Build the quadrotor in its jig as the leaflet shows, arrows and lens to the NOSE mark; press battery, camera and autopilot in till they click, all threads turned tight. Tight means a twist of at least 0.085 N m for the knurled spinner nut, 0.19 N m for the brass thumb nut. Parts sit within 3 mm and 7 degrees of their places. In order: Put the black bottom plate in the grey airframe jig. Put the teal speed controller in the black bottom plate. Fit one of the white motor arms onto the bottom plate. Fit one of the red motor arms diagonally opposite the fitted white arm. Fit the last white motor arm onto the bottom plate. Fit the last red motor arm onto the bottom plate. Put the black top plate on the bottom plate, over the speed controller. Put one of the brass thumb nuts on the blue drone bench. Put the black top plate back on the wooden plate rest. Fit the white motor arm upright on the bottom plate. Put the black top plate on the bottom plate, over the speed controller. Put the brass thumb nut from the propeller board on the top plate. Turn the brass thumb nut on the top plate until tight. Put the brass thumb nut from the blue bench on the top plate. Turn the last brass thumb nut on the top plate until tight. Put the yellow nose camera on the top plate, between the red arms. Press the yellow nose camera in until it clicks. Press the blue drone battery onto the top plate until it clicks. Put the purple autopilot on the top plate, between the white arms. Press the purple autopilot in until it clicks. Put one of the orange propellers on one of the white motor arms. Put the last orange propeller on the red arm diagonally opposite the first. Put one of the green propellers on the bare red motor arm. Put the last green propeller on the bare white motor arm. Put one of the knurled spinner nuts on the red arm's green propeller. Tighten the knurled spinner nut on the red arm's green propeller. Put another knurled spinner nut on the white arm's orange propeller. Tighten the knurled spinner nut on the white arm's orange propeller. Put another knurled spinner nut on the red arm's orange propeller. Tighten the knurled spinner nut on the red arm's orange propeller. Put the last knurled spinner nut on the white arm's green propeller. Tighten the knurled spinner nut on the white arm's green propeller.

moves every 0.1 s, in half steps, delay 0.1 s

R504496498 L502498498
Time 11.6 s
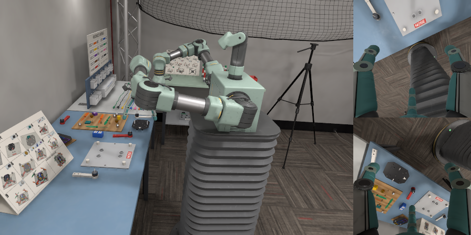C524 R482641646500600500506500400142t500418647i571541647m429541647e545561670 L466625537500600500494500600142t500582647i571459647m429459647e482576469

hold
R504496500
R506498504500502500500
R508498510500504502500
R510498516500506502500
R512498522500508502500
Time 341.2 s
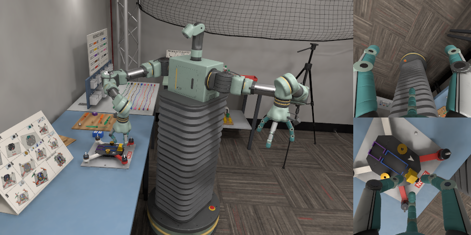C524 R438676556489597522599510507044t500470647i526515647m474515647e415604606 L615625494500600500447500415142t500582647i571459647m429459647e656591546

hold
R504500502502502508500
R508504502504502516500
R512508502506502524500
R512510502506502526500
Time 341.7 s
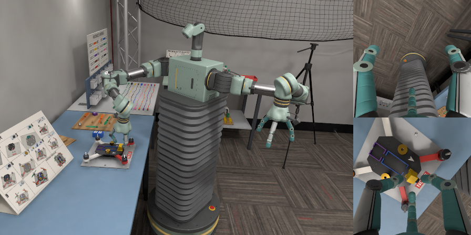C524 R438676556485596523599514506044t500470647i526515647m474515647e417604603 L615625494500600500447500415142t500582647i571459647m429459647e656591546

R506516504506502522500
R500520508
R494524510502502508500
R492526512
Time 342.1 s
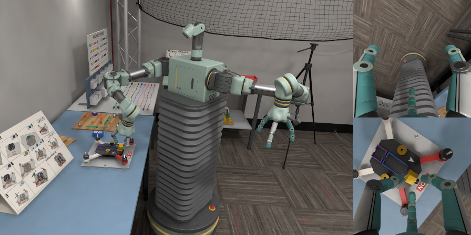C524 R439679557474593526597525506044t500470647i526515647m474515647e420604600 L615625494500600500447500415142t500582647i571459647m429459647e656591546

R494524510
R496518510
R498510506
R498504504
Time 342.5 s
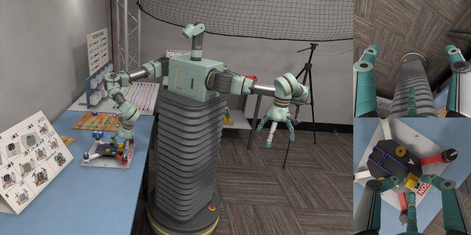C524 R438682558473593527596526506044t500470647i526515647m474515647e420606600 L615625494500600500447500415142t500582647i571459647m429459647e656591546

hold
Rt500504500i496498500m504498500
Rt500505500m505497500
Rt500505500i496498500
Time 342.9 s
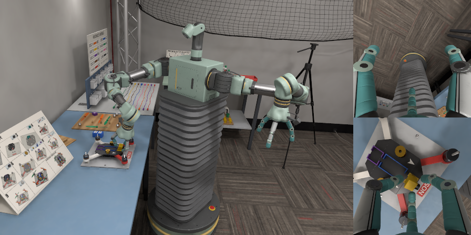C524 R438683558473593527596526506040t500472647i524514647m475514647e420607600 L615625494500600500447500415142t500582647i571459647m429459647e656591546

Rt500505500i496497500m505497500
Rt500505500i496497500m505497500
Rt500505500i496497500m505497500
Rt500505500i495498500m505497500
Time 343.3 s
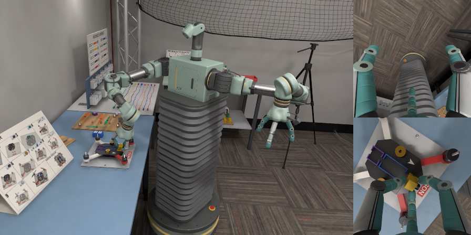C524 R438683558473593527596526506028t500479647i520511647m481511647e420607600 L615625494500600500447500415142t500582647i571459647m429459647e656591546

Rt500501500i498499500m501500500
Rt500506497i492496496m509495495
Rt500512494i485491492m516491491
Rt500517492i479488488m521488487
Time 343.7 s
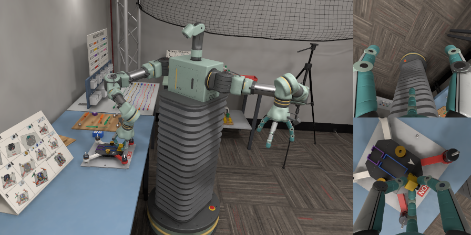C524 R438683558473593527596526506024t500480647i518510647m483510647e420607600 L615625494500600500447500415142t500582647i571459647m429459647e656591546

Ri480489488
Rt500515493
hold
hold
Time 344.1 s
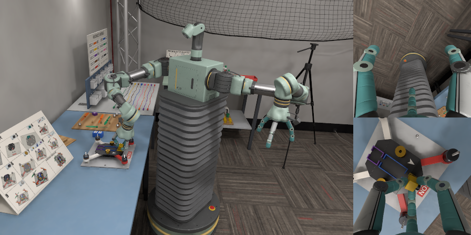C524 R438683558473593527596526506022t500482646i517509646m483509646e420607600 L615625494500600500447500415142t500582647i571459647m429459647e656591546

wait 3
R500486504498500498500
R498476504494500496500
R496472506484502486500
R492474510472506478500
R488482514460508466500
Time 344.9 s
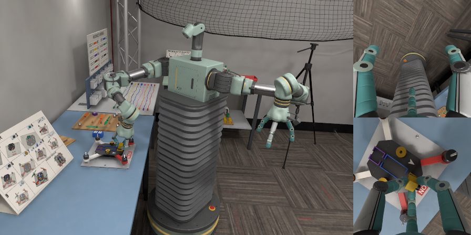C524 R438681558477595523597523504022t500482646i517509646m483509646e416606605 L615625494500600500447500415142t500582647i571459647m429459647e656591546

R486486514454510461500
R488496514460510466500
R490504510470508474500
R496508506482504484500i480490489m521490489
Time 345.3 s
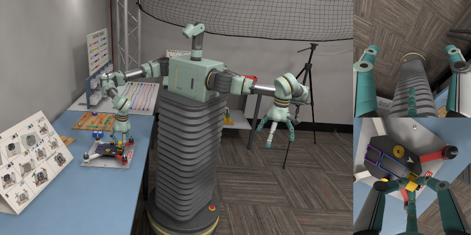C524 R436679559496600502600504496022t500482646i517509646m483509646e408612622 L614624494500600500447500415142t500582647i571459647m429459647e656591546

R498508502
hold
hold
R500500504
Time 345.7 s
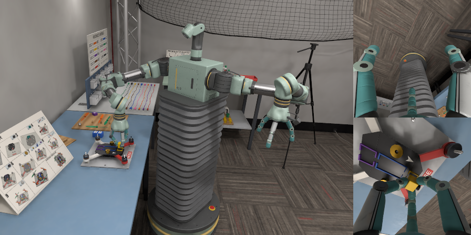C524 R436681559501600497600499495022t500482646i517509646m483509646e408615625 L615625494500600500447500415142t500582647i571459647m429459647e656591546

hold
hold
hold
hold
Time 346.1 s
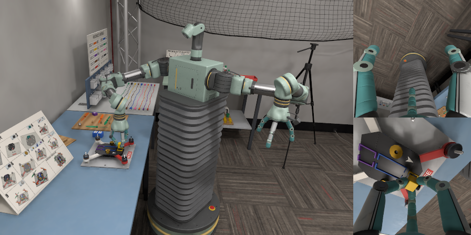C524 R436681559501600497600499495022t500482646i517509646m483509646e408615626 L615625494500600500447500415142t500582647i571459647m429459647e656591546

R500500502496498496500t500520489i473487483m528486482
R500504502488496488500t500522488i471486481m530485480
R498508504484494484500i471485480m530485479
R498510504
R498510506
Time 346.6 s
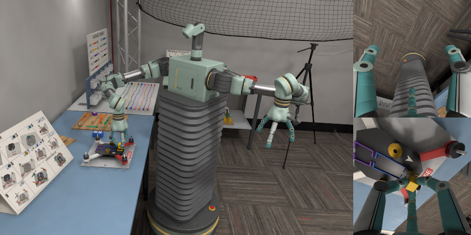C524 R436682559507599491600492498021t500483645i517510646m484509646e407618630 L615625494500600500447500415142t500582647i571459647m429459647e656591546

R496506508
R494502510498500500500
R492500512
R494500510500500502500
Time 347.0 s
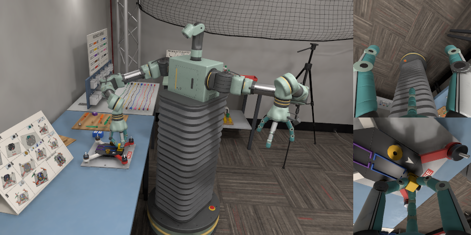C524 R436683560508599489600492498021t500483645i517510646m484509646e407619632 L615625494500600500447500415142t500582647i571459647m429459647e656591546

R496502506504500504500
R502502502508500508500
R506504498512500512500
R508506496514500512500
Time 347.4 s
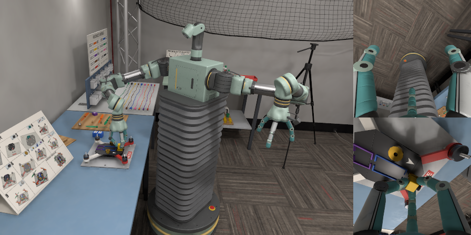C524 R436683560505600492600495498021t500483645i517510646m484509646e407618630 L615625494500600500447500415142t500582647i571459647m429459647e656591546

R506504496510500510500
Ri470485479m530485479
hold
hold
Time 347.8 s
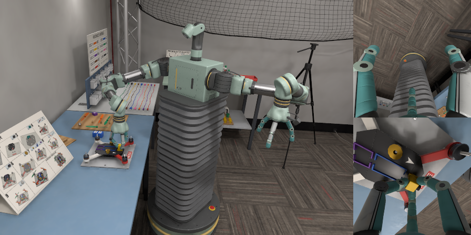C524 R436684559501600497600499498021t500483645i517510646m484509646e408617626 L615625494500600500447500415142t500582647i571459647m429459647e656591546

hold
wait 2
R500502502
R502506502t500515493i476490486m525489486
R502510502t500513493i477491487m523490487
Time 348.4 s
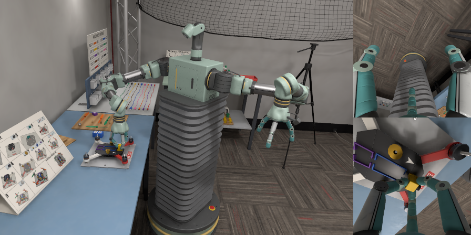C524 R436684559501600497600499498021t500483645i517510646m484509646e408617626 L615625494500600500447500415142t500582647i571459647m429459647e656591546

R502514502t500516492i474489485m526489485
R500518502t500518490i472487482m528487482
R500522502t500520489i469486480m531485479
R500522502
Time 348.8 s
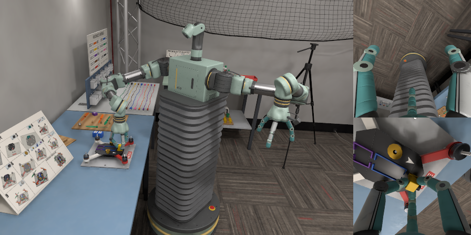C524 R436685559501600496600499498021t500483645i517510646m484510646e408617626 L615625494500600500447500415142t500582647i571459647m429459647e656591546

Rt500521488i472484481m529483480
R502512502
R502504502
R502498502
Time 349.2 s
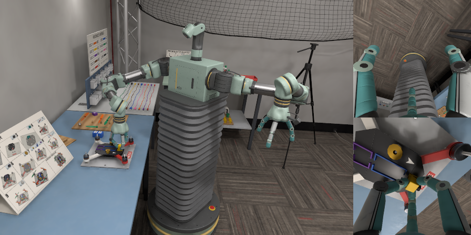C524 R436685559501600496600499498021t500483645i517509645m484509646e408617626 L615625494500600500447500415142t500582647i571459647m429459647e656591545

R502494502
R502494502
R502494502
Rt500519490i474486484m526486483
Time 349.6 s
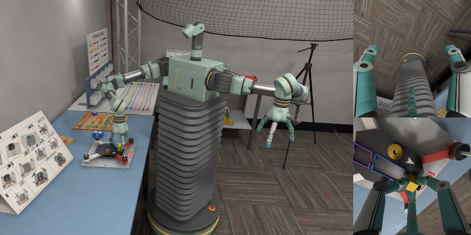C524 R436685559501600497600499498021t500483645i517509645m484509646e408617625 L614625494500600500447500415142t500582647i571459647m429459647e656591546

Rt500514493i480489489m521489488
R500494504t500517491i477488486m524487485
Rt500520489i474486483m527486482
Rt500510495i486493493m514492492
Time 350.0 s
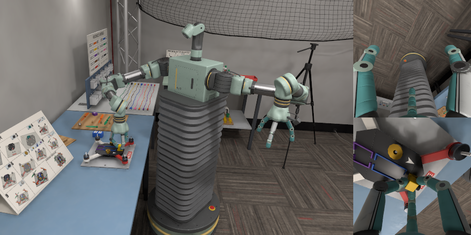C524 R436684559501600497600499498021t500482646i518509646m484509646e408617626 L615625494500600500447500415142t500582647i571459647m429459647e656591546

Rt500500499i500500501m501500500
Rt500498500i501501500m499501500
Rt500498500i502501500m498501500
Rt500497500i502502499m498502499
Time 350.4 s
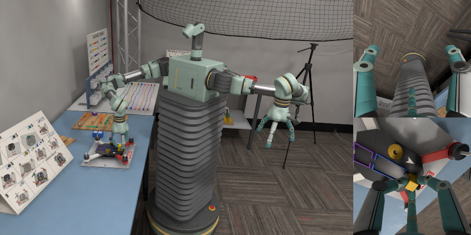C524 R436684559501600497600499498027t500480646i520510646m481510647e408617626 L615625494500600500447500415142t500582647i571459647m429459647e656591546

Rt500492500i507504499m493504499
Rt500492500i506504500m493505500
Rt500494501i504503501
hold
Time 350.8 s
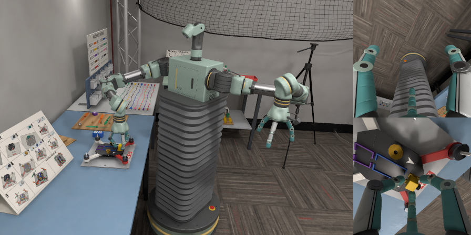C524 R436684559501600497600499498042t500472646i525514646m475514646e408617626 L615625494500600500447500415142t500582647i571459647m429459647e656591546

hold
Rt500499500
hold
R500490502
R500476502
R496460508t500491500i508505500m493504500
R488450516t500489500i510506500m490506500
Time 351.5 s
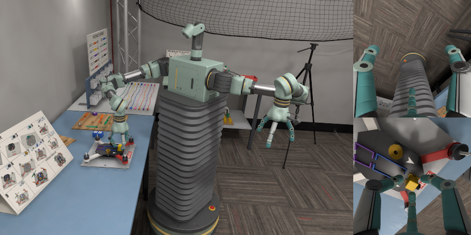C524 R436683559501600497600499498044t500470647i526515647m474515646e408615626 L615625494500600500447500415142t500582647i571459647m429459647e656591546

R466448538500502500500m492505500
R439454567502502500500
R415464597502504500500
R397476617502504500500
